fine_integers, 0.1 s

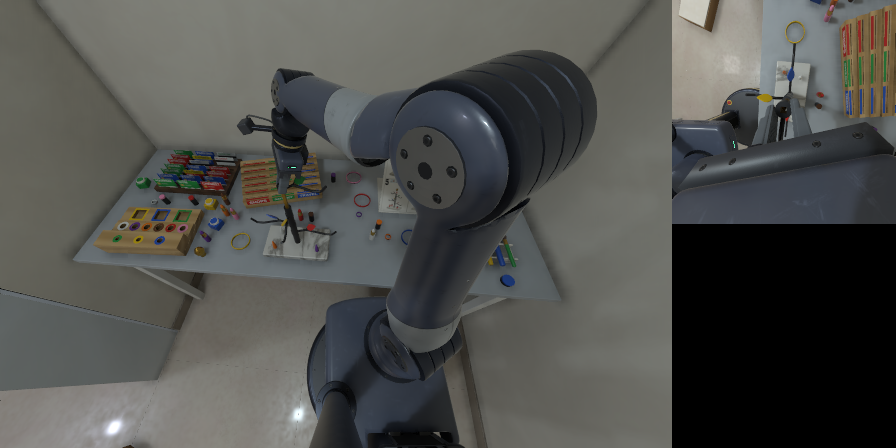R 399 285 321, -8 29 -95, 96 28 0, 21. Base. Camera 10 153 742, 54 -1 -84, -1 -100 0
39893,28516,32066,-17307,-23043,-2736,2148,0,0,0

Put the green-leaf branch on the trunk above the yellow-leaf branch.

39844,28510,30655,-17312,-23044,-2737,1561,-4,-11,0
